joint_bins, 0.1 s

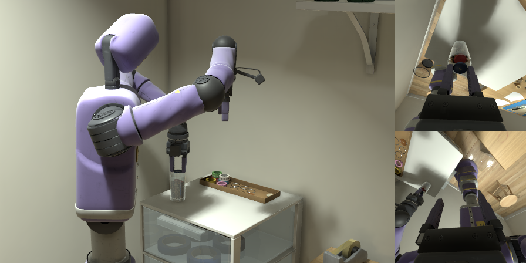R joints 112 0 -73 73 -75 111 -101, 322 62 353, 0 0 -100, 0 -100 0, 68. L joints 23 104 -49 129 82 -60 105, 209 321 109, 0 0 -100, 95 -32 0, 28. Torso joints 459. Camera 133 -1404 696, 8 96 -26, 100 -8 0

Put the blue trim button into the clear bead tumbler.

128 128 128 128 128 128 128 255 128 128 128 128 128 128 128 81 128
